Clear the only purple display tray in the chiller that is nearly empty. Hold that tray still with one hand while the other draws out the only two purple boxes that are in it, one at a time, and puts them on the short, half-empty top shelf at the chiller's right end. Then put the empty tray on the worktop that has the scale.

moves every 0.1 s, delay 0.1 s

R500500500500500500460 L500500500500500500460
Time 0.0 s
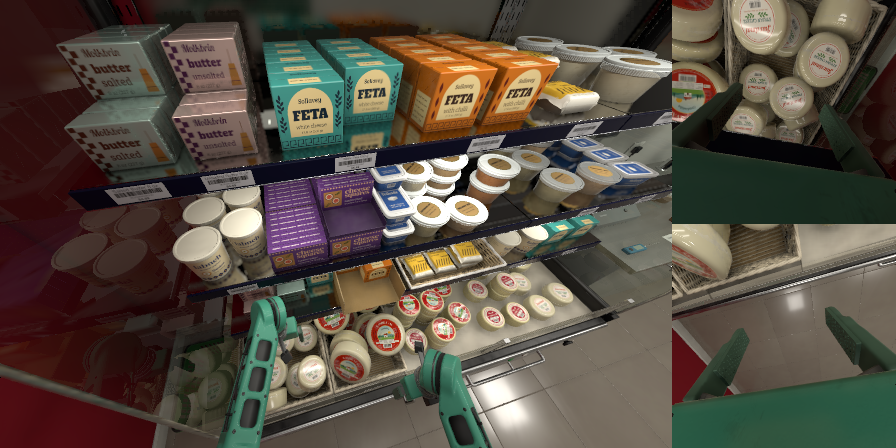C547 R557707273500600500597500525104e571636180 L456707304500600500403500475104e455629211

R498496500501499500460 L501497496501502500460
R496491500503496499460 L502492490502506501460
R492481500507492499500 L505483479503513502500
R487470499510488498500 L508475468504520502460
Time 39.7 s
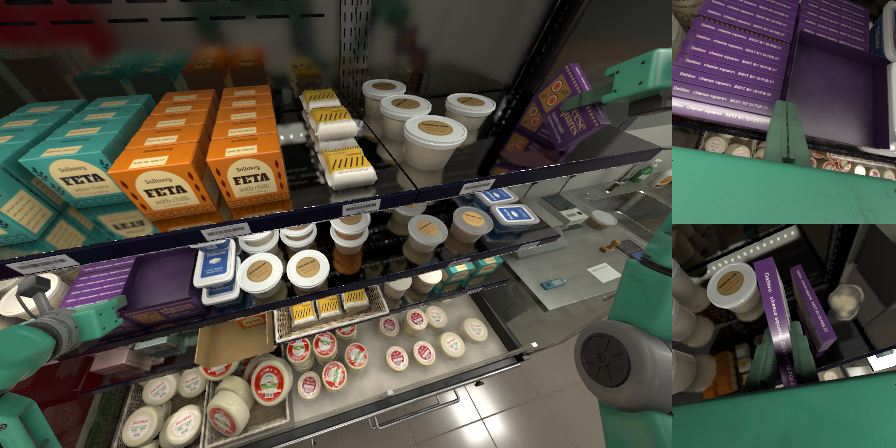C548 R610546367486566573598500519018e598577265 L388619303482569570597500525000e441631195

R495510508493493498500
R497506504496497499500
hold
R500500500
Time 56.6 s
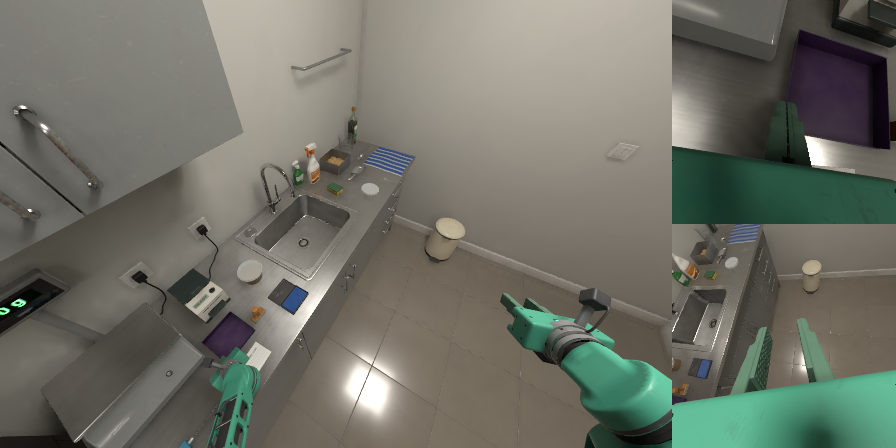C548 R593618300519560578597500476034e563635176 L392736294438569537551500586000e446636197

hold
hold
hold
hold
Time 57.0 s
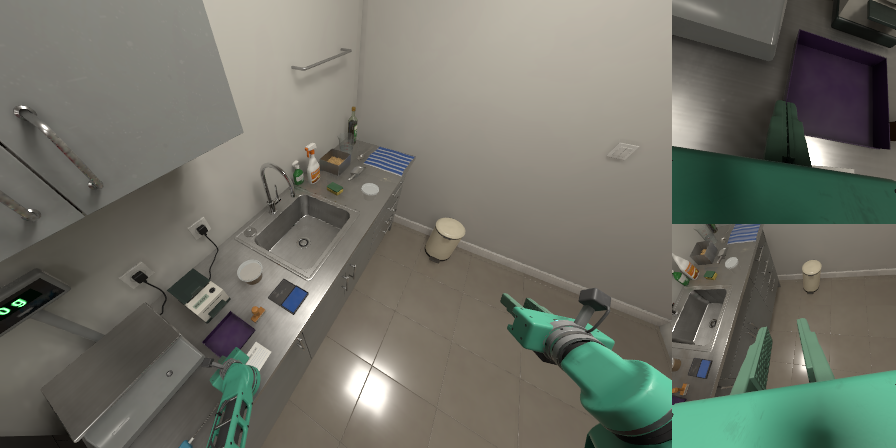C548 R593618300519560578597500476034e563635176 L392737294438570537551500586010e446636197

hold
hold
hold
hold
L502496499
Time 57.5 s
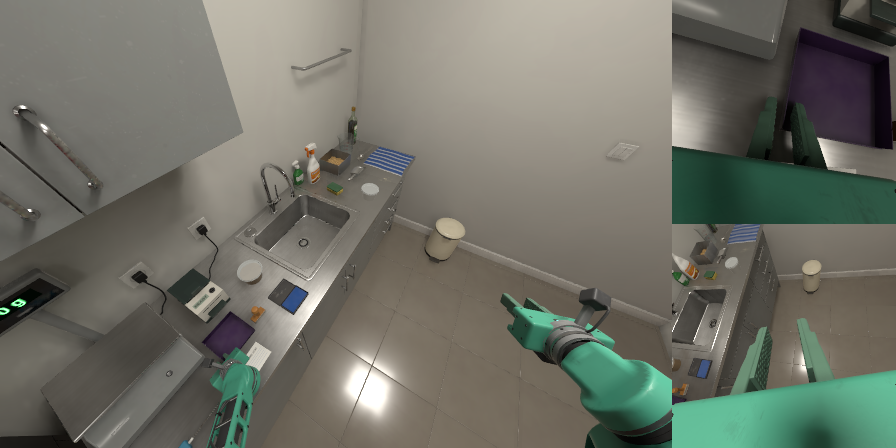C548 R593618300519560578597500476034e563635176 L392737294438569537551500586020e446635197

L504492498
L507486496
L510480493
L515473490
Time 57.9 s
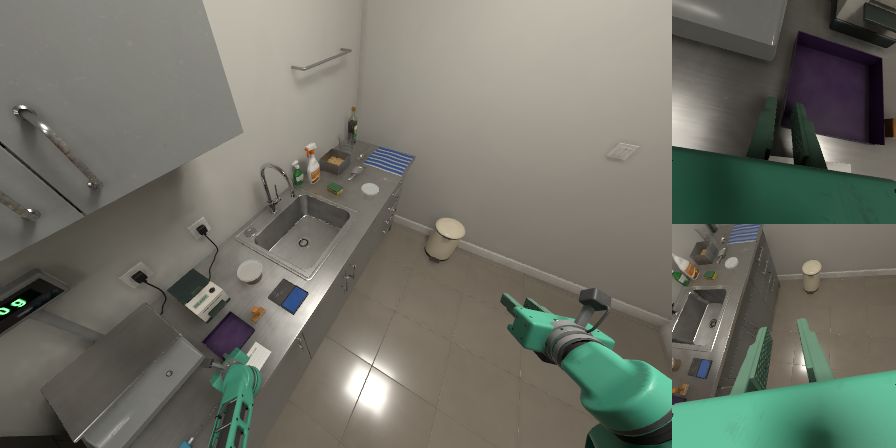C548 R593618300519560578597500476034e563635177 L394733293438569537551500586020e448638190

L520470487
L526466485
L529463483
L530465482
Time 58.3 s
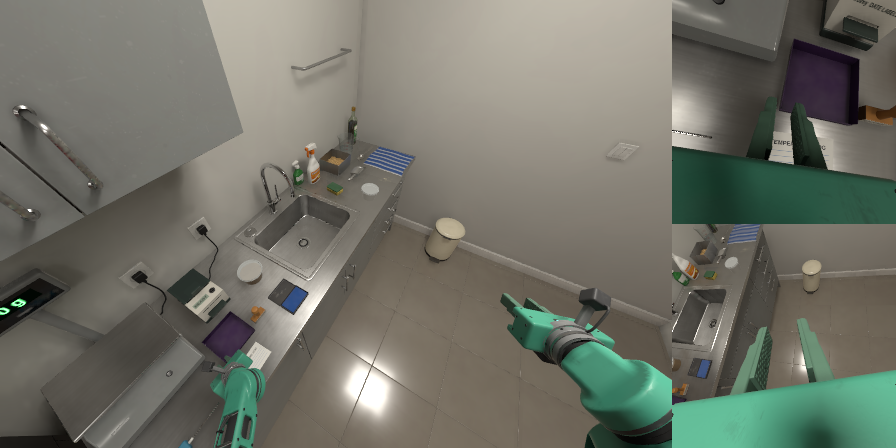C548 R593618300519560578597500476034e563635177 L402720288438569537552500586020e452641175

L527467484
L520475488
L513483493
L506493496
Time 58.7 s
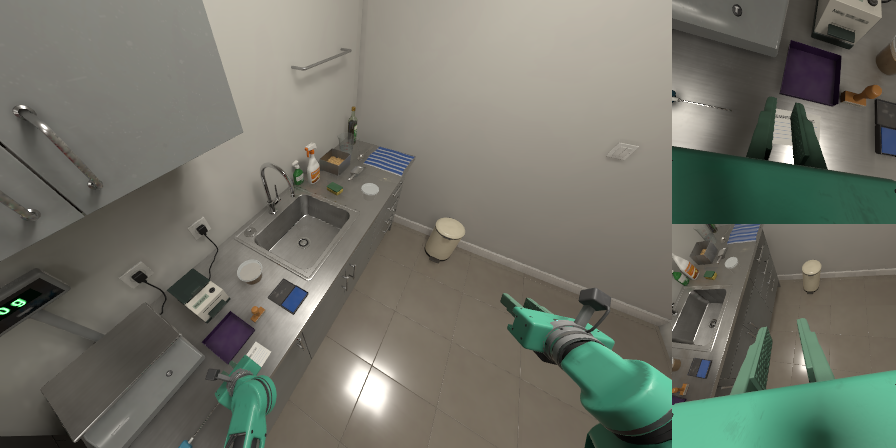C548 R593618300519560578597500476034e563635177 L412708282438569537551500586020e453641166

hold
hold
L500500500
hold
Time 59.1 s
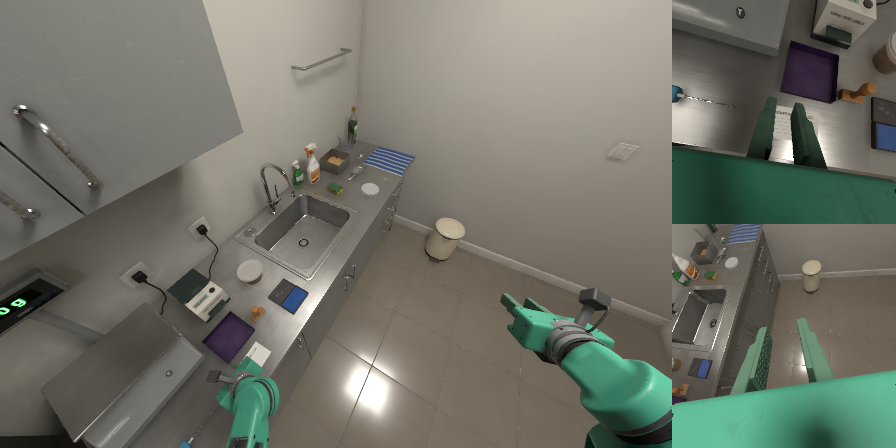C548 R593618300519560578597500476034e563635176 L413707282438569537551500586020e453641166

hold
hold
hold
hold
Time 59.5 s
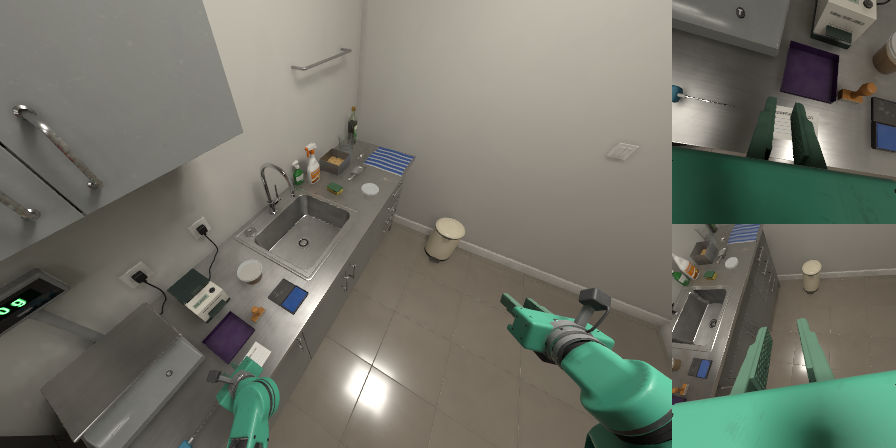C548 R593618300519560578597500476034e563635176 L413707281438569537551500586020e453641166

hold
hold
hold
hold
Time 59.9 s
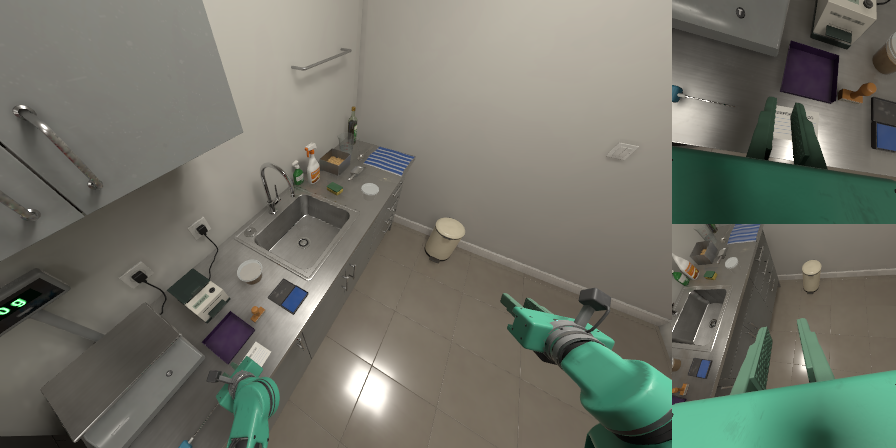C548 R593618300519560578597500476034e563635176 L413707281438569537551500586020e453641166

done
